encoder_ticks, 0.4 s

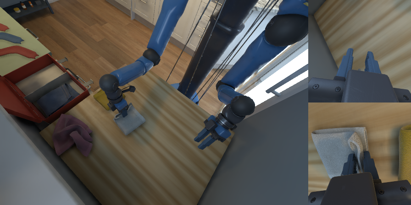R joints -5 24 88 15 -110 15, 567 -116 794, 0 25 -97, -8 -97 -25, 20. L joints 14 -7 142 13 -94 -59, 467 261 909, 67 -6 -74, -59 -65 -48, 28. Torso joints 576. Base. Camera 731 136 1483, -42 -22 -88, -65 75 12
1989,2321,3052,2222,792,2220,20,2208,1972,3661,2196,976,1380,28,576,0,0,2048

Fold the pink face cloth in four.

2006,2322,3081,2175,752,2192,20,2208,1972,3661,2197,976,1380,28,576,0,0,2048
